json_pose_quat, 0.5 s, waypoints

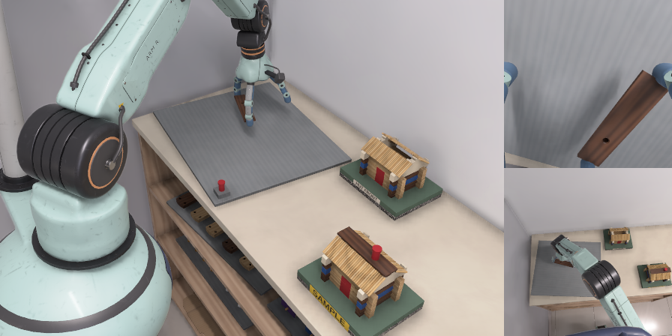R 534 309 87, 9 -1 -100, -93 35 -9, 142, tips 0 -82 147, 67 37 146, -68 39 146. Base. Camera -150 -672 828, 44 65 -63, 83 -56 0
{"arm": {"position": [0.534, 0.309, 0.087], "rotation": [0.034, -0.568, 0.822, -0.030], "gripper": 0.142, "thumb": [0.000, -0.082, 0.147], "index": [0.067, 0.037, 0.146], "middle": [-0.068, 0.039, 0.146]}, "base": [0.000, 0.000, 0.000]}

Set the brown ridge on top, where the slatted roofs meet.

{"arm": {"position": [0.547, 0.262, 0.102], "rotation": [0.028, -0.409, 0.912, -0.021], "gripper": 0.127, "index": [0.051, 0.034, 0.149], "middle": [-0.052, 0.036, 0.150]}}
